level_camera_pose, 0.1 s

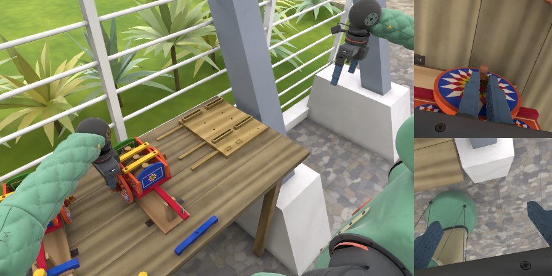R 473 531 910, 0 100 0, 73 0 68, 110. L -304 734 597, 0 100 0, -68 0 74, 10. Base. Camera 833, 0 67 74, 100 0 0
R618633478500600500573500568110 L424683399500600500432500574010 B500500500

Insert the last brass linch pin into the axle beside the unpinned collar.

L424686399500600500432500574000
